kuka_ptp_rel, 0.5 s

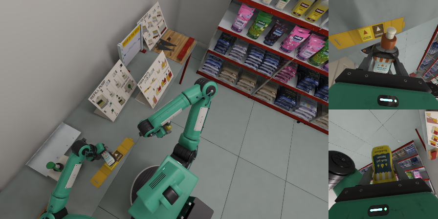R joints 160 44 -124 139 -38 115 7, 253 -304 1204, -28 -60 -75, 91 -41 -1, 63. L joints 78 27 -65 106 -71 100 63, 465 32 1053, -34 -27 -90, -26 -89 37, 63. Torso joints 612. Base. Camera 145 34 2143, 18 -41 -90, -80 -59 10

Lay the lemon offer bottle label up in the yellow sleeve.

R: PTP_REL {A1 -0.01, A2 0.02, A3 -0.01, A4 0.08, A5 -0.02, A6 -0.07, A7 0.05}
R: GRIP(60.0)
L: PTP_REL {A1 -2.40, A2 -9.07, A3 -12.55, A4 -8.23, A5 -6.18, A6 0.21, A7 15.70}
L: GRIP(60.0)
